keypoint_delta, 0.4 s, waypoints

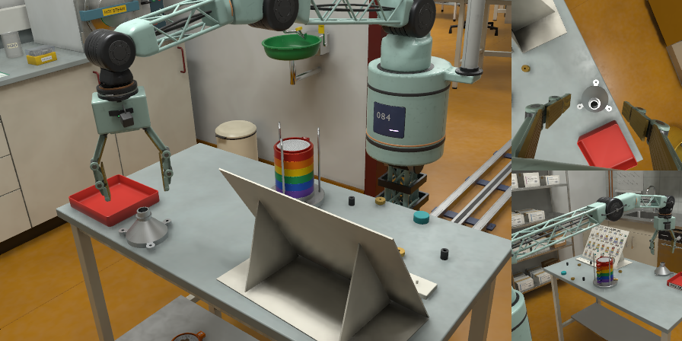R -330 599 1176, 1 100 0, -97 1 -24, 128. Base. Camera 756, -3 44 90, 100 6 0

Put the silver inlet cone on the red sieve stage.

R500535528496501507501498488 B500500500
